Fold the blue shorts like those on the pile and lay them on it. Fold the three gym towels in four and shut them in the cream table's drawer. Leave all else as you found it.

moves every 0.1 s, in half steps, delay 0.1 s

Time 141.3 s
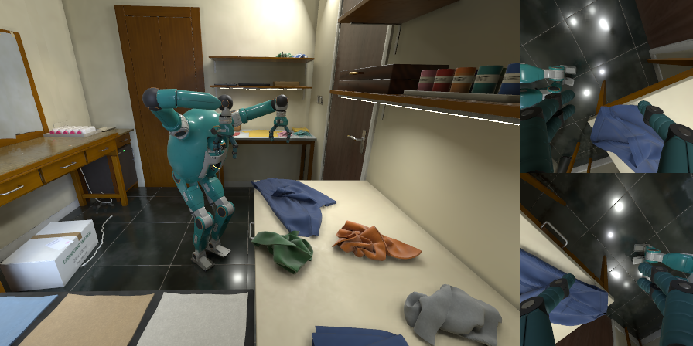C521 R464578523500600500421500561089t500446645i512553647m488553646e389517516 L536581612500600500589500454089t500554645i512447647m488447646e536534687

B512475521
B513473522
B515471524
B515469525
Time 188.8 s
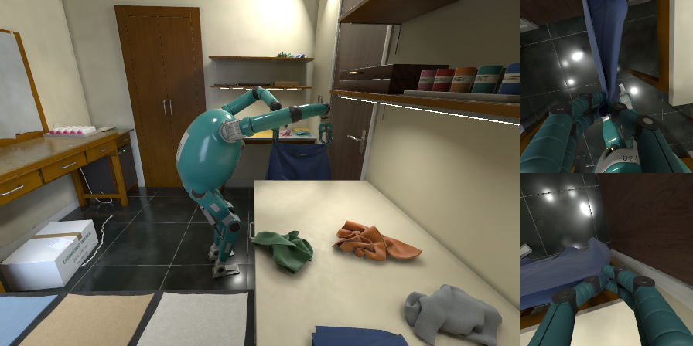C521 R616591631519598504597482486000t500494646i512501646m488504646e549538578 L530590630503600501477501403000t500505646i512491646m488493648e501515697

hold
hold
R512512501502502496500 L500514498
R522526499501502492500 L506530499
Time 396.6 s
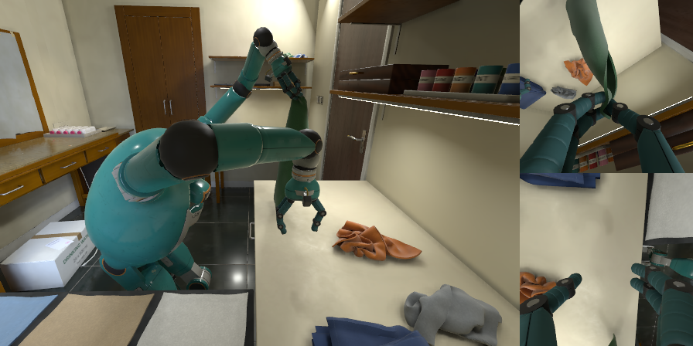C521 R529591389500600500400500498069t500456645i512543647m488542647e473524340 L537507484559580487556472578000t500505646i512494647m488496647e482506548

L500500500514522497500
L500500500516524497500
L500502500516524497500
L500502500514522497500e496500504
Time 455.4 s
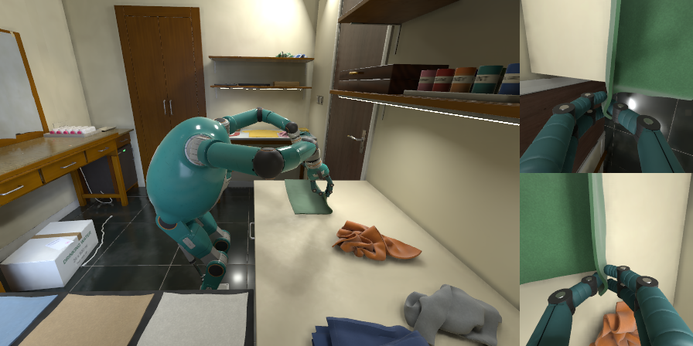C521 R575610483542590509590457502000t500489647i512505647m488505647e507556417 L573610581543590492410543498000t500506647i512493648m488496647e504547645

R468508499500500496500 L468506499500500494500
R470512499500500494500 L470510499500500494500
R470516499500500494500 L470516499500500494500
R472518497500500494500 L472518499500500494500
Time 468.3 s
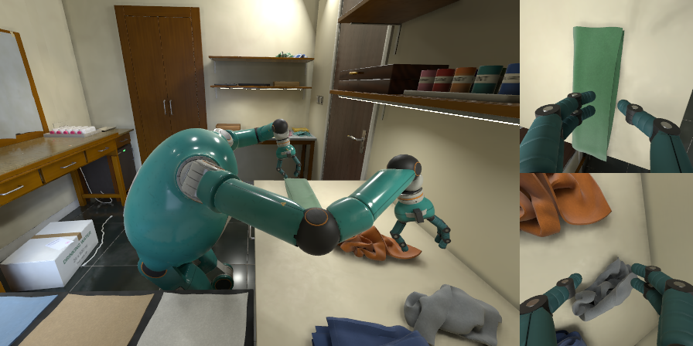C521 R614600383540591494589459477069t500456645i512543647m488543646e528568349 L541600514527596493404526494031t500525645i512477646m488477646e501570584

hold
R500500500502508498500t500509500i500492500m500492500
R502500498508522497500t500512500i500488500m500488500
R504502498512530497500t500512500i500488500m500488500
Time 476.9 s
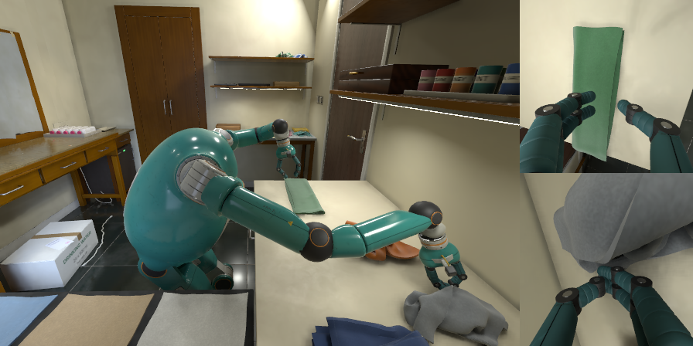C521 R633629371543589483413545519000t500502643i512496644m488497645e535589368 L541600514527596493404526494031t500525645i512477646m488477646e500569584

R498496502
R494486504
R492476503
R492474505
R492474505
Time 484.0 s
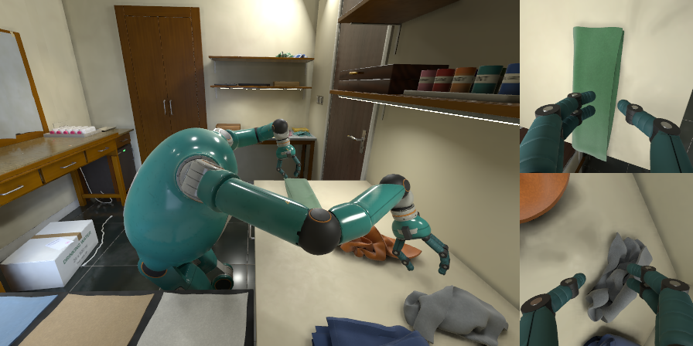C521 R615614376540587470564450442058t500462645i512537647m488537647e530570352 L541600514527596493404526494031t500525645i512477646m488477646e500569584

R472490470519510513500
R472490468517510513500
R474490470517510513500
R476492472517510513500
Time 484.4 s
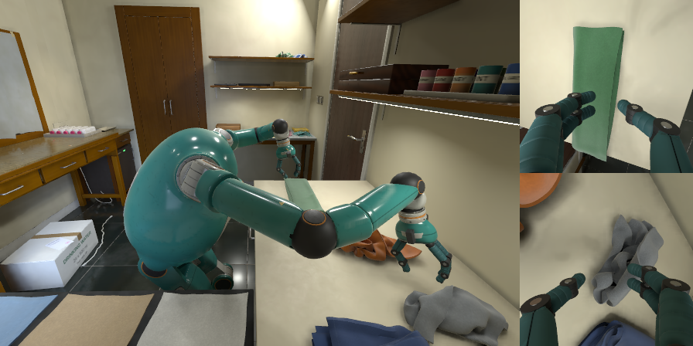C521 R609612370529594480564466431059t500461645i512538647m488538647e526568347 L541600514527596493404526494031t500525645i512477646m488477646e500569584

R486510479511508511500
R495530486508506507500
R499540490506506504500
R499538490504506504500
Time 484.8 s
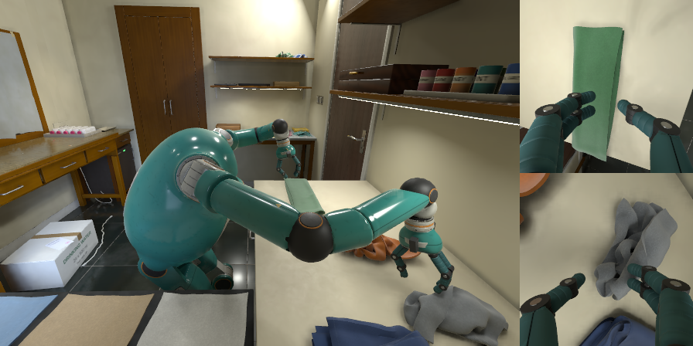C521 R605615365520597488561478424059t500461645i512538647m488538647e524568345 L541601514527596493404526494031t500525645i512477646m488477646e500569584

R499538490504506504500
R501538490504504504500
R501538488504504504500
R499536490504506502500
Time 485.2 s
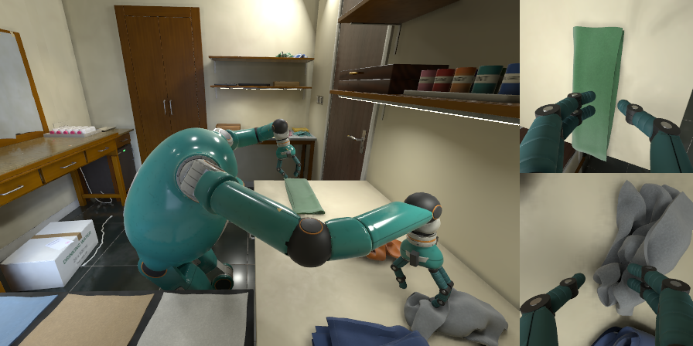C521 R605623363517598490559482421059t500461645i512538647m488538647e524572345 L541600514527596493404526494031t500525645i512477646m488477646e500569584

R498522494502504502500
hold
R500502500
hold
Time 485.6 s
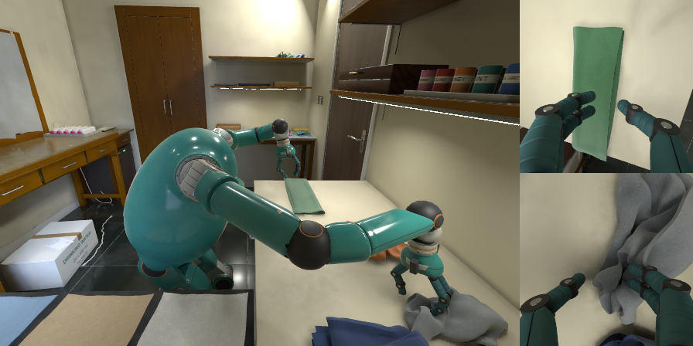C521 R605627362515598491557484420060t500461645i512538647m488538647e524574345 L541600514527596493404526494031t500525645i512477646m488477646e500569584

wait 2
Rt500505500i500495500m500495500
hold
Rt500505500i500495500m500495500
Rt500505500i500495500m500495500
Rt500505500i500495500m500495500
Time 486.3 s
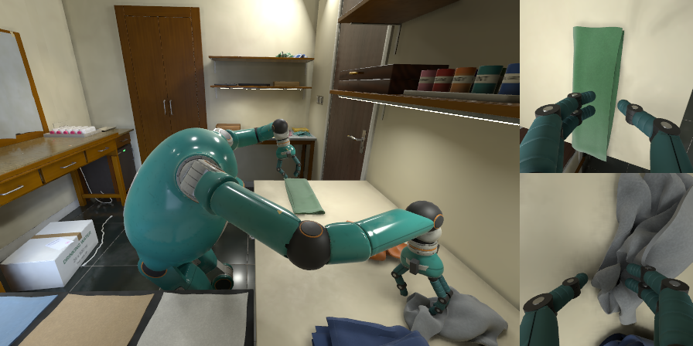C521 R605627362515598491557484420053t500465645i512536647m488534647e524574345 L541600514527596493404526494031t500525645i512477646m488477646e500569584

Rt500505500i500495500m500495500
Rt500505500i500495500m500494500
Rt500505500i500494500m500494500
Rt500505500m500494500
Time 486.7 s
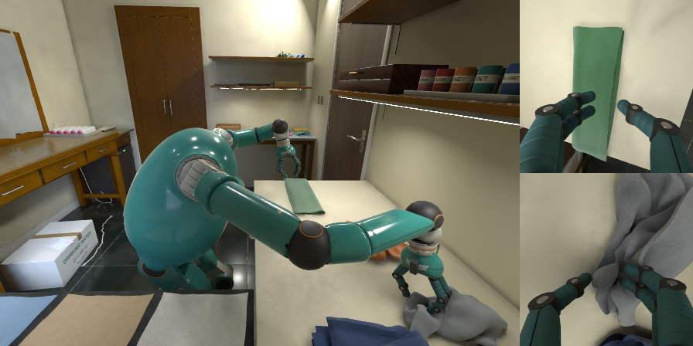C521 R605627362515598491557484420043t500471646i512533647m488529647e524574345 L541600514527596493404526494031t500525645i512477646m488477646e500569584

Rt500505500i500494500m500494500
Rt500505500i500494500m500494500
Rt500505500i500494500m500493500
Rt500505500i500494499m500493499
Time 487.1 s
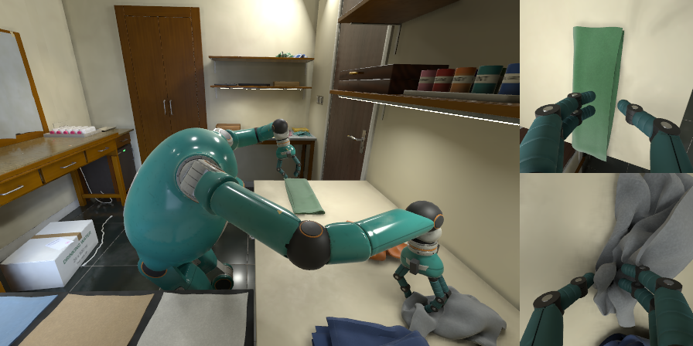C521 R605627362515598491557484420032t500477646i512528647m488524647e524574345 L541600514527596493404526494031t500525645i512477646m488477646e500569584

Rt500505500i500493499m500493499
Rt500506500m500493499
Rt500506500i500494500
Rt500506500i500495500m500493500
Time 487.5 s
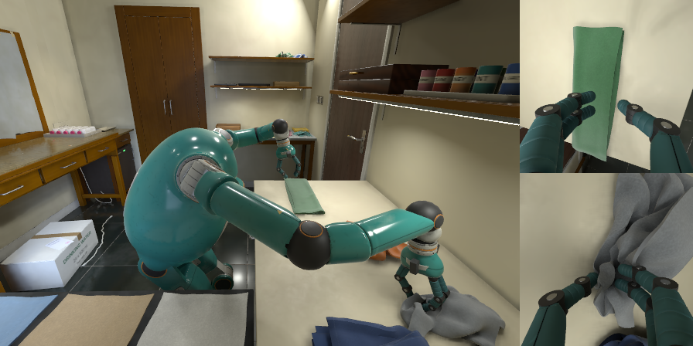C521 R605627362515598491557484420024t500481646i512524647m488519647e524574345 L541600514527596493404526494031t500525645i512477646m488477646e500569584

Rt500507499i500494500m500493499
Rt500508499i500493499m500492499
Rt500502499m500497499
Ri500493500
Ri500494500
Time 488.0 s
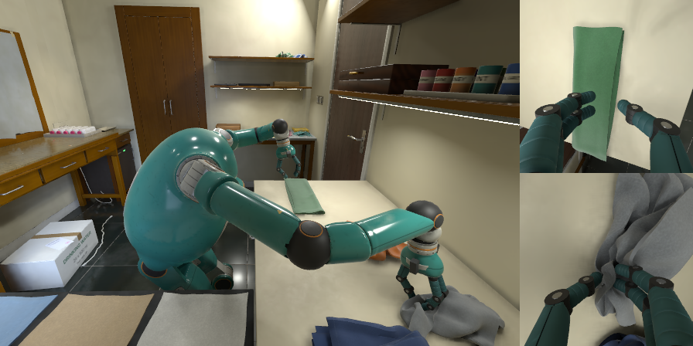C521 R605627362515598491557484420015t500486647i512519647m488516648e524573345 L541600514527596493404526494031t500525645i512477646m488477646e500569584

Rt500502499i500494500
Ri500493499
Ri500492499
hold
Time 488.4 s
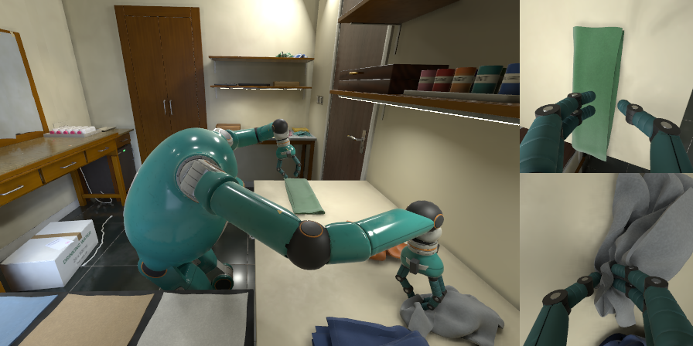C521 R605627362515598491557484420014t500484647i512515647m488516648e524573345 L541600514527596493404526494031t500525645i512477646m488477646e500569584

Ri500493499
Ri500493499
Ri500492499
Rt500503499i500497499m500497499
Rt500514494i500489495m500488496
Rt500525488i500481490m500480492
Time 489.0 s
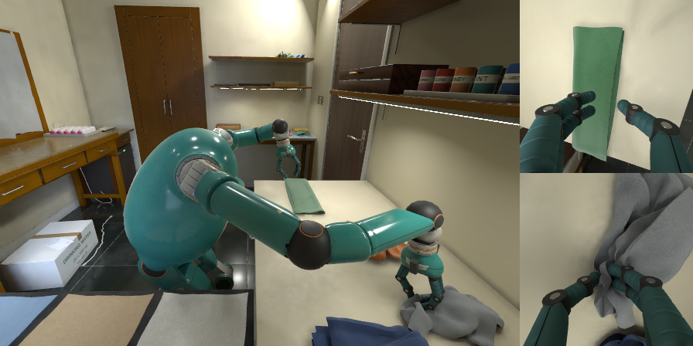C521 R605627362515598491557484420013t500484647i512511648m488516648e524573345 L541600514527596493404526494031t500525645i512477646m488477646e500569584

Rt500531482i500475486m500475488
Ri500476487
Rt500527484
hold
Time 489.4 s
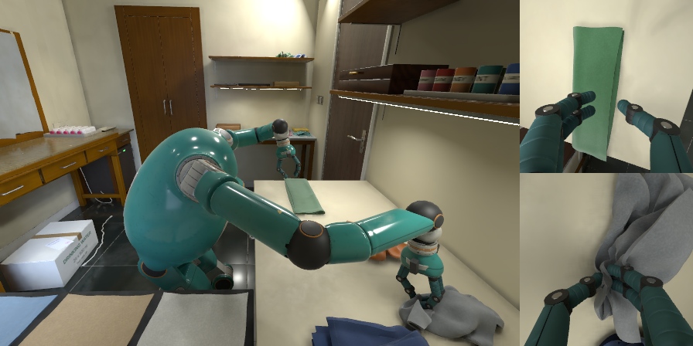C521 R605627362515598491557484420004t500489645i512509647m488511646e524574345 L541600514527596493404526494031t500525645i512477646m488477646e500569584

Rm500479490
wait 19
R498490504500500498500
R493476510
R491468511500500496500
R493466512
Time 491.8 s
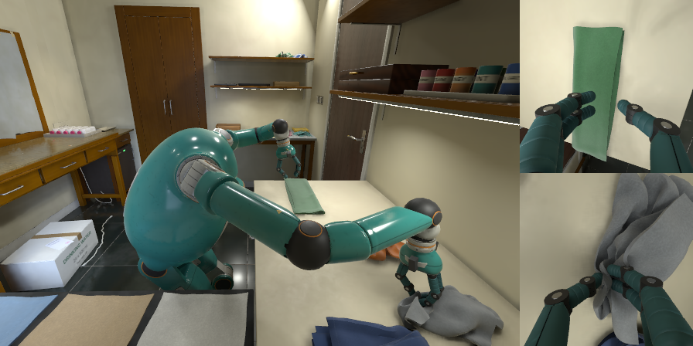C521 R604625363516598491557483420004t500489645i512509647m488511646e524573344 L541600514527596493404526494031t500525645i512477646m488477646e500569584

R493468510500500496500
R493468510
R491468509500500498500
R491468509500500496500
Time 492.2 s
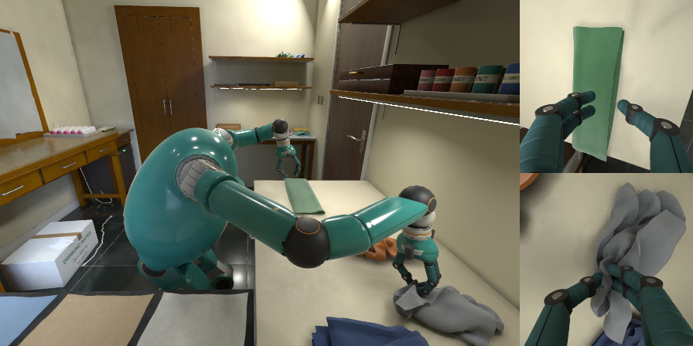C521 R602618365519598491557482420004t500489645i512509647m488511646e522570343 L541600514527596493404526494031t500525645i512477646m488477646e500569584

R491468511
R491468511502500498500
R493468512502500496500
R493468512500500496500
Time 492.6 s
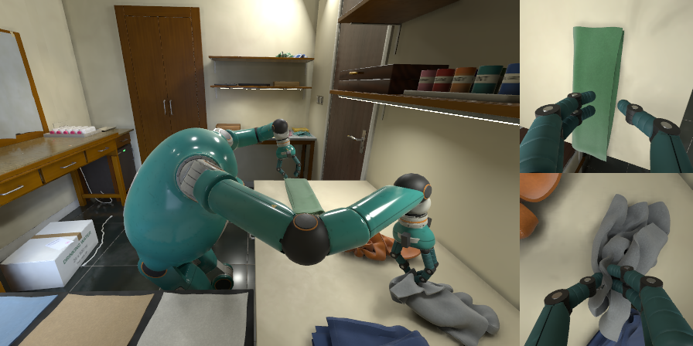C521 R601610368521597492557481420004t500489644i512509647m488511646e521567341 L541600514527596493404526494031t500525645i512477646m488477646e500569584

R493470510
R493472510500500498500
R496482506
R498494502500500498500
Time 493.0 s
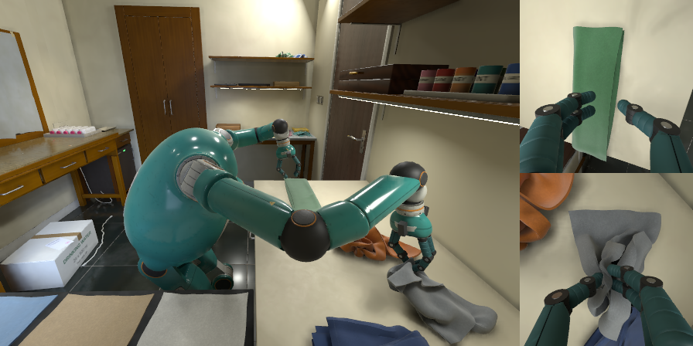C521 R599604370524597492556479420004t500489644i512509647m488511646e521564341 L541600514527596493404526494031t500525645i512477646m488477646e500569584

hold
R500500500
hold
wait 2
R484486501
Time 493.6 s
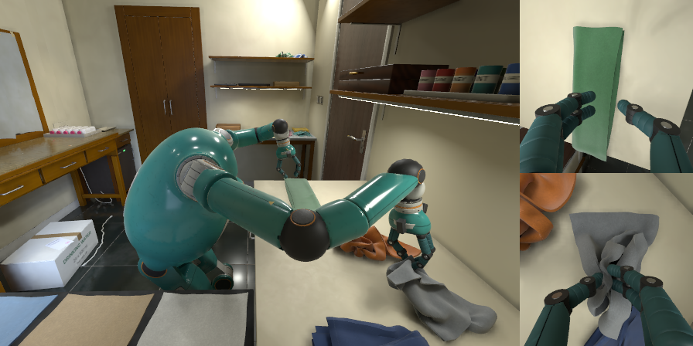C521 R599603370525597492556479420004t500489644i512509647m488511646e520564340 L541600514527596493404526494031t500525645i512477646m488477646e500569584

R470472502500500498500
R464466503
R462468503502500498500
R464468503
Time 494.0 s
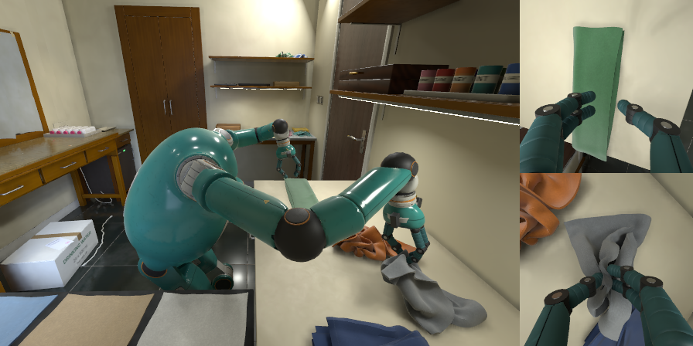C521 R594598371526596492556478420004t500489644i512509647m488511646e517562337 L541600514527596493404526494031t500525645i512477646m488477646e500569584

R464468501502500498500
R464468501502500498500
R464468501502500498500
R464466503502500498500
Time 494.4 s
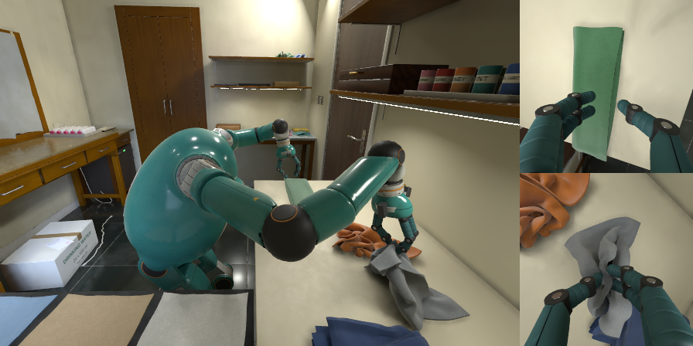C521 R586591371528596493556478420004t500489644i512509647m488511646e512558333 L541600514527596493404526494031t500525645i512477646m488477646e500569584

R464466503
R466468501502500498500
R466468501
R464468503502500498500
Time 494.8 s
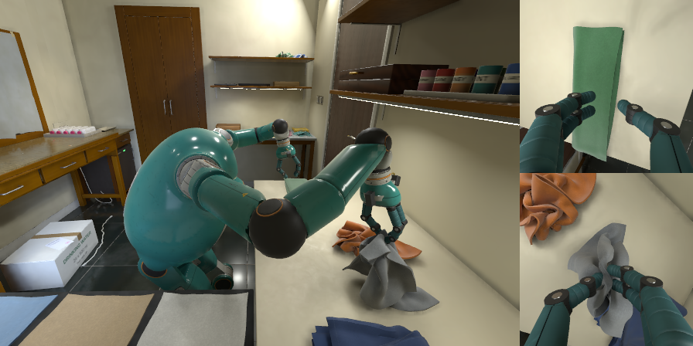C521 R578584372529595494555478420004t500489644i512509647m488511646e506553330 L541600514527596493404526494031t500525645i512477646m488477646e500569584

R466466503
R472464504502500496500
R479460508502500494500
R483456511502500494500
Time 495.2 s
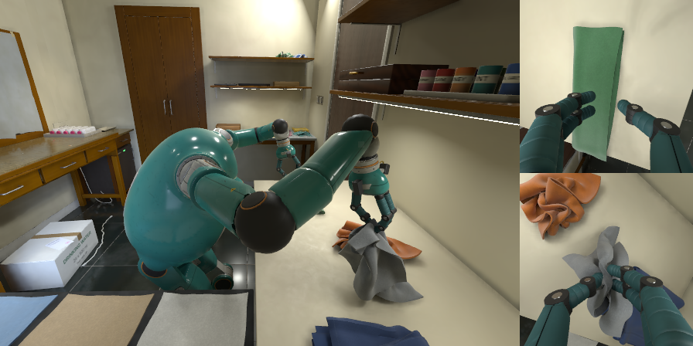C521 R571577373532595495555478420004t500489644i512509647m488511646e501549328 L541600514527596493404526494031t500525645i512477646m488477646e500569584

R485456509502500494500
R483458509502500494500
R483460509502500494500
R483458509502500494500
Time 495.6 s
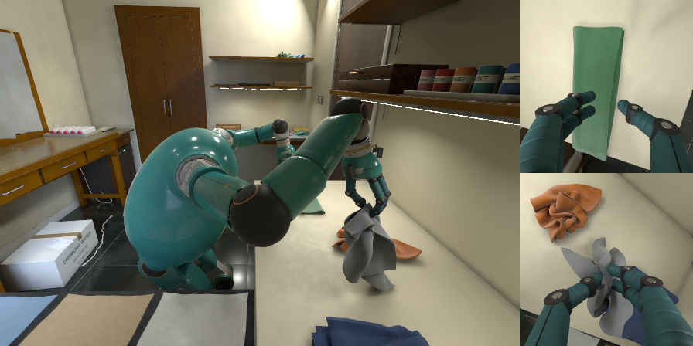C521 R567567375536593497554477419004t500489644i512509647m488511646e500546328 L541600514527596493404526494031t500525645i512477646m488477646e500569584

R483458509502500494500
R483458511503500492500
R483458509503500492500
R483458509502498494500
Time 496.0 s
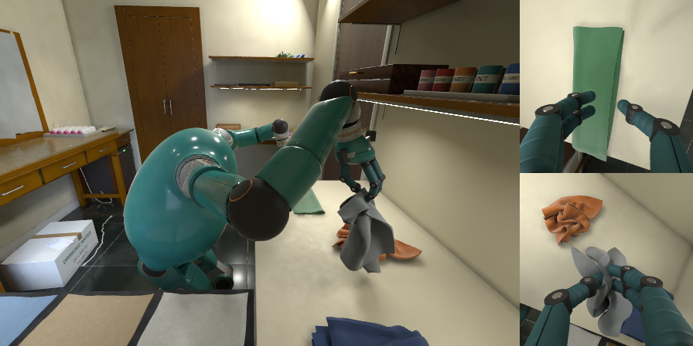C521 R564559377540592498553475419004t500489644i512509647m488511646e499544328 L541600514527596493404526494031t500525645i512477646m488477646e500569584

R483458509502498494500e496482504
R483458511502500494500e496480504
R485460509502500494500e498482504
R492476505500500496500e498488502
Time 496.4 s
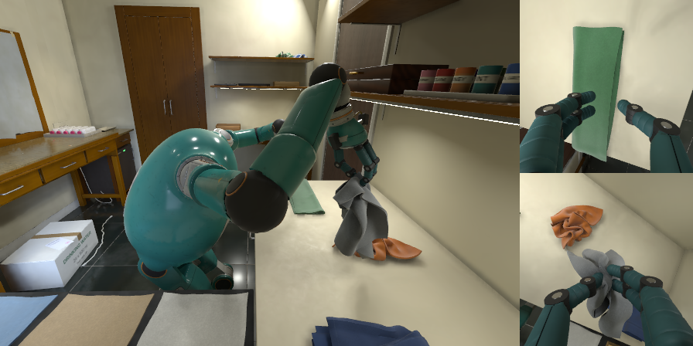C521 R560549379545589500552474419004t500489644i512509647m488511646e499540329 L541601514527596493404526494031t500525645i512477646m488477646e501570584

hold
R500500500
hold
hold
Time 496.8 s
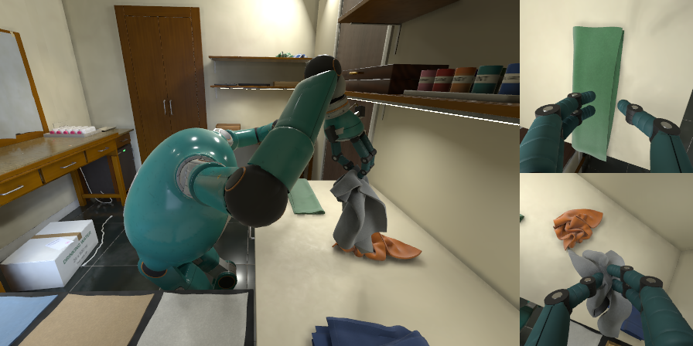C521 R559546380547588500552473419003t500489644i512509647m488511646e498539329 L541601514527596493404526494031t500525645i512477646m488477646e500569584

hold
B497502501
B487507505
B474515510
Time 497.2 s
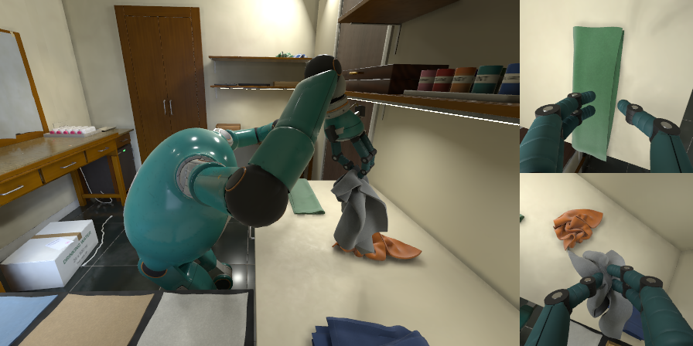C521 R559546380547588501552473419003t500489644i512509647m488511646e498539329 L541600514527596493404526494031t500525645i512477646m488477646e500569584

R490494503500500498500 B462522515
B456525517
B457524517
B465519514
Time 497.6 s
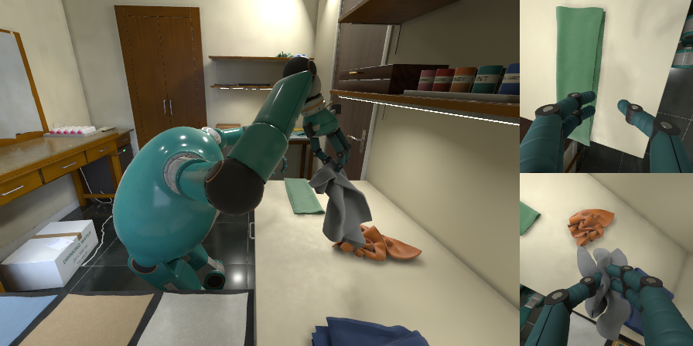C521 R546545392547588503555473421003t500489644i512509647m488511646e488539339 L523600525527596494404526490031t500525645i512477646m488477646e480569594

B478512509
hold
hold
hold
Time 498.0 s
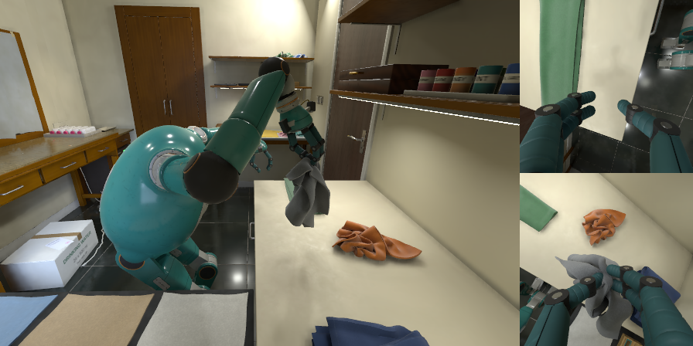C521 R536545401547588504557473423003t500489644i512508647m488511646e480539345 L509600533528596495405527487031t500525645i512477646m488477646e464569600

hold
hold
hold
hold
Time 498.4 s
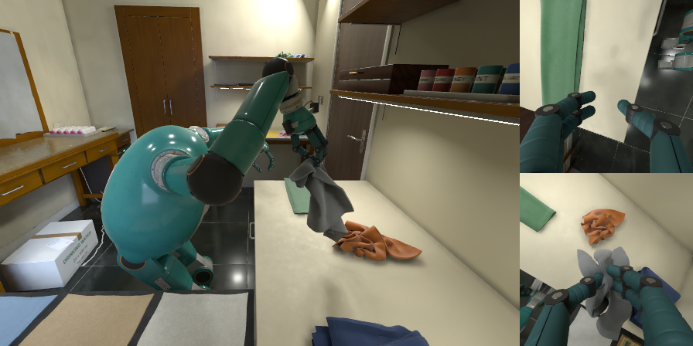C521 R537545400547588504557473423003t500489644i512508647m488511646e481539345 L510600532527596495404526487031t500525645i512477646m488477646e465569600

hold
hold
hold
hold
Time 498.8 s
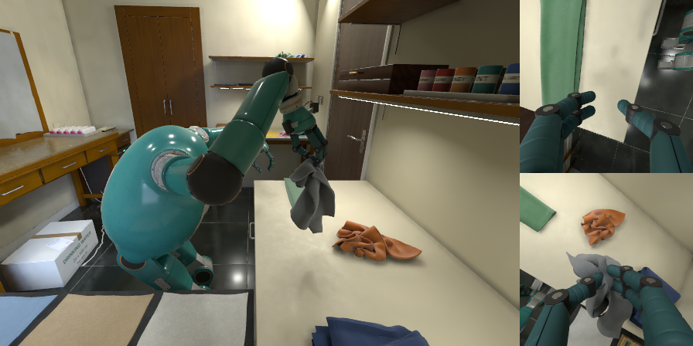C521 R537546400547588504557473423003t500489644i512508647m488511646e481539345 L510600532527596495404526487031t500525645i512477646m488477646e465569600

hold
hold
hold
hold
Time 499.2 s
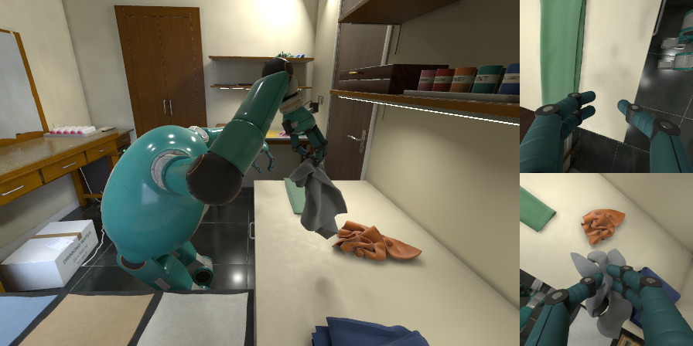C521 R537546400547588504557473423003t500489644i512508647m488511646e481539345 L510600532527596495404526487031t500525645i512477646m488477646e465569600

hold
hold
hold
hold
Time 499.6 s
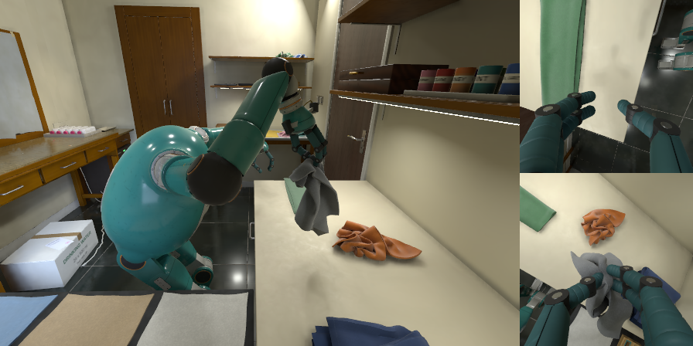C521 R537546400547588504557473423003t500489644i512508647m488511646e481539345 L510600532527596495404526487031t500525645i512477646m488477646e465569600

hold
hold
hold
hold
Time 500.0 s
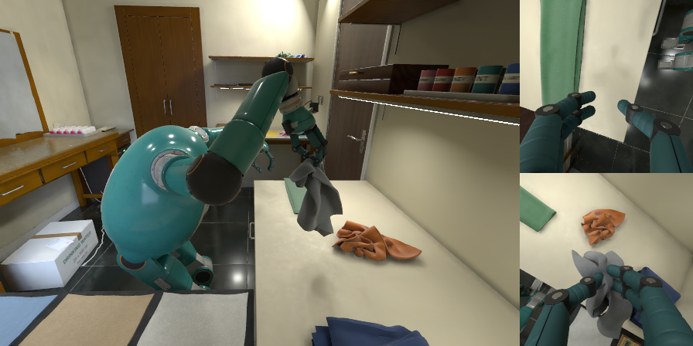C521 R537546400547588504557473423003t500489644i512508647m488511646e481539345 L510600532527596495404526487031t500525645i512477646m488477646e465569600

hold
hold
hold
hold
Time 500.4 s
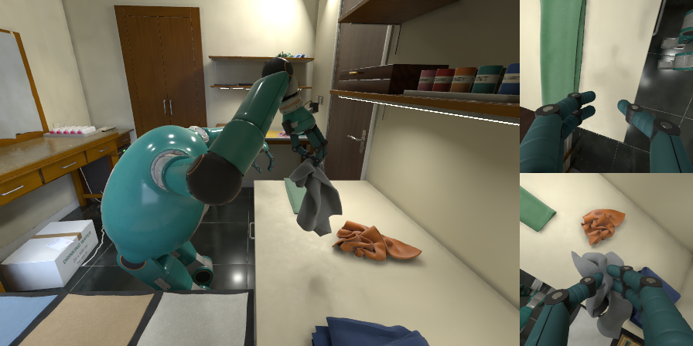C521 R537546400547588504557473423003t500489644i512508647m488511646e481539345 L510600532527596495404526487031t500525645i512477646m488477646e465569600

hold
hold
hold
hold
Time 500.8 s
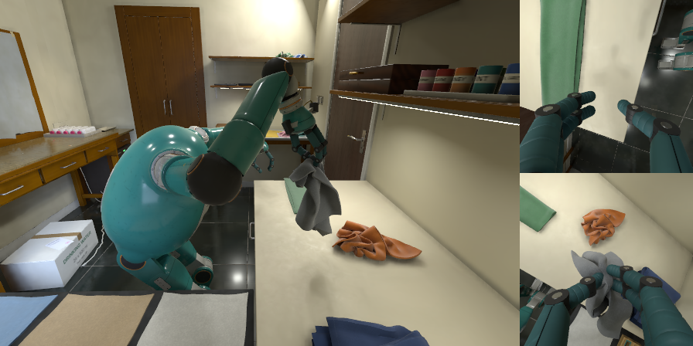C521 R537546400547588504557473423003t500489644i512508647m488511646e481539345 L510600532527596495404526487031t500525645i512477646m488477646e465569600

hold
hold
hold
hold
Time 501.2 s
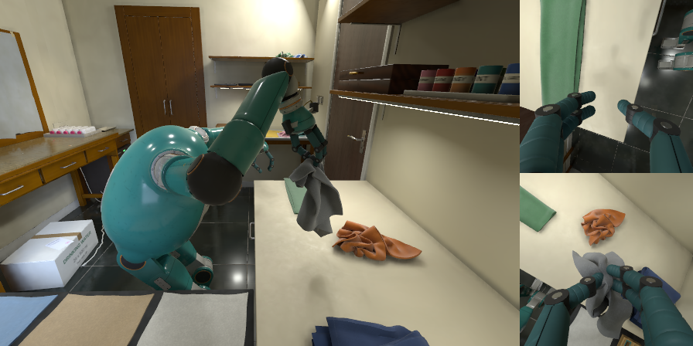C521 R537546400547588504557473423003t500489644i512508647m488511646e481539345 L510600532527596495404526487031t500525645i512477646m488477646e465569600

hold
hold
hold
hold
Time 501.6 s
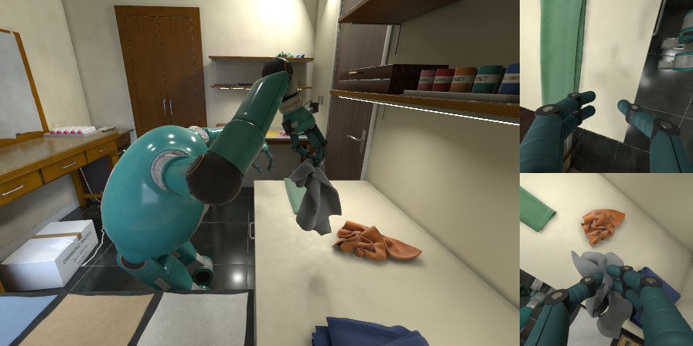C521 R537546400547588504557473423003t500489644i512508647m488511646e481539345 L510600532527596495404526487031t500525645i512477646m488477646e465569600

hold
hold
hold
hold
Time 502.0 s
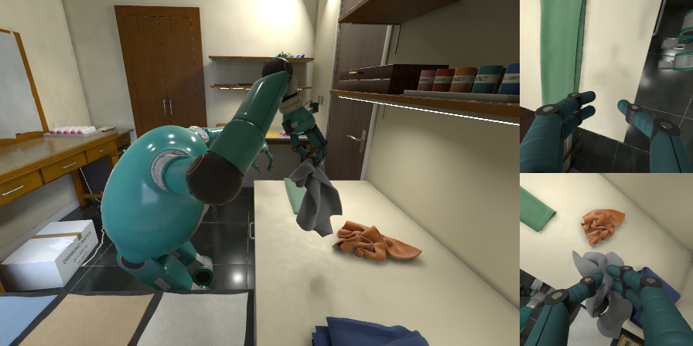C521 R537546400547588504557473423003t500489644i512508647m488511646e481539345 L510600532527596495404526487031t500525645i512477646m488477646e465569600

hold
hold
hold
hold
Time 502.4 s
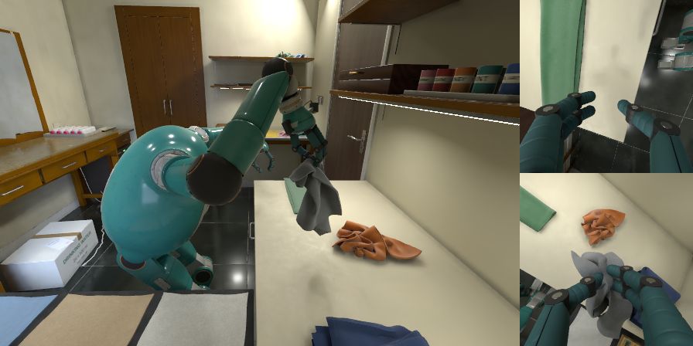C521 R537546400547588504557473423003t500489644i512508647m488511646e481539345 L510600532527596495404526487031t500525645i512477646m488477646e465569600

hold
hold
hold
hold
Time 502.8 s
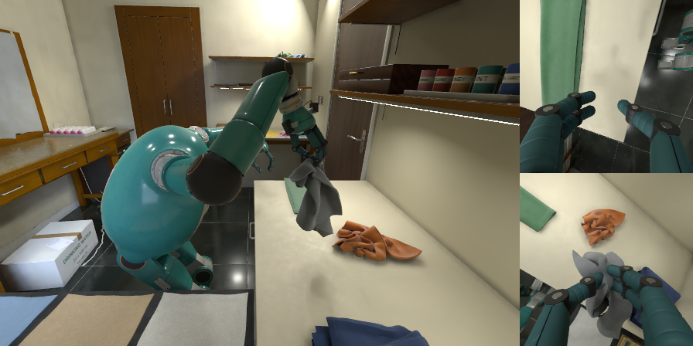C521 R537546400547588504557473423003t500489644i512508647m488511646e481539345 L510600532527596495404526487031t500525645i512477646m488477646e465569600

hold
hold
hold
hold
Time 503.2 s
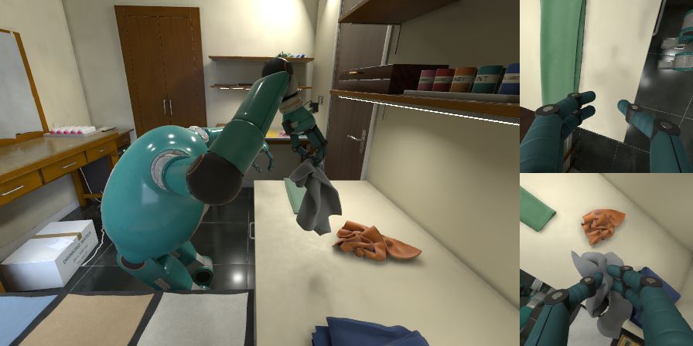C521 R537546400547588504557473423003t500489644i512508647m488511646e481539345 L510600532527596495404526487031t500525645i512477646m488477646e465569600

hold
hold
hold
hold
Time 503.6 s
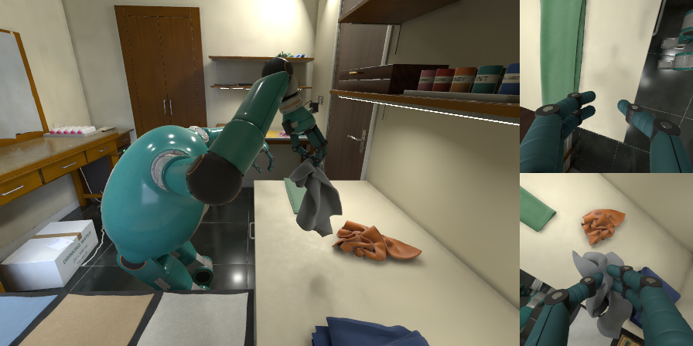C521 R537546400547588504557473423003t500489644i512508647m488511646e481539345 L510600532527596495404526487031t500525645i512477646m488477646e465569600

hold
hold
hold
hold
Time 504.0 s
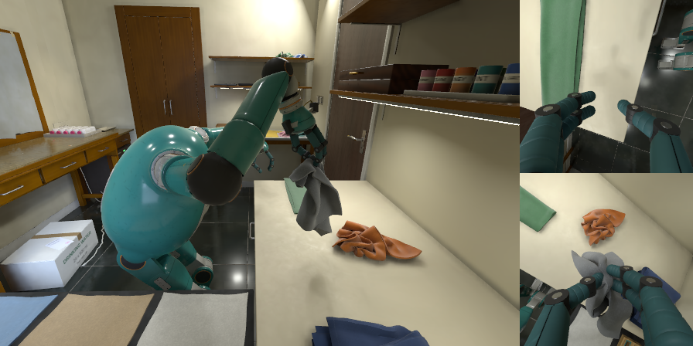C521 R537546400547588504557473423003t500489644i512508647m488511646e481539345 L510600532527596495404526487031t500525645i512477646m488477646e465569600

hold
hold
hold
hold
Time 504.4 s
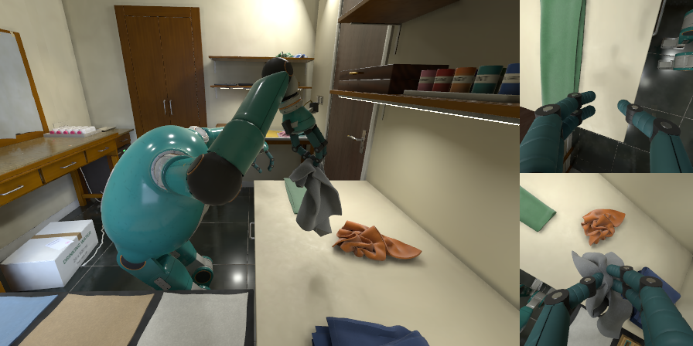C521 R537546400547588504557473423003t500489644i512508647m488511646e481539345 L510600532527596495404526487031t500525645i512477646m488477646e465569600

hold
hold
hold
hold
